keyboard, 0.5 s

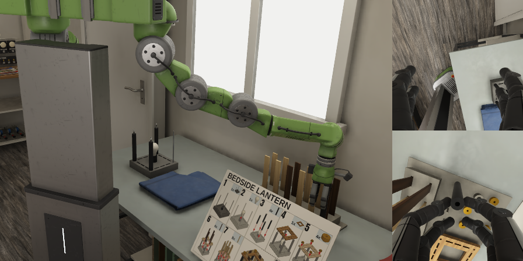R 458 683 1186, 0 100 0, -46 0 -89, 16, tips 19 -16 147, 18 16 147, -18 14 147, -18 -13 147. L -571 486 1776, 0 100 0, 87 0 49, 126, tips 18 74 147, 18 -74 147, -18 -74 147, -18 74 147. Base. Camera 826, 1 34 94, 100 -4 0

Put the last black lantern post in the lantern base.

R> x1 thumb 0 -3 -1 index 0 4 0 middle 0 -7 0 ring 0 6 0
